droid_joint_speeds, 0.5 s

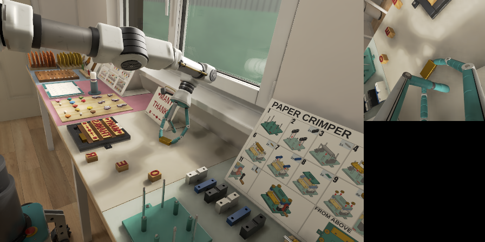R joints 88 8 -130 23 -61 105 168, 593 -206 25, -55 -22 -81, 75 30 -59, 67, tips 0 53 154, 29 17 199, -30 16 199. Torso joints 301. Base. Camera 140 -860 495, 56 70 -44, 80 -59 9

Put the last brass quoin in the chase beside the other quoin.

[0.27, 0.17, 0.07, 0.49, -0.03, -0.02, 0.15, 0.70, 0.000, 0.000, 0.000, 0.000, 0.000, 0.000, 0.000, 0.000, 0.000, 0.000, 0.000, 0.000, 0.000]
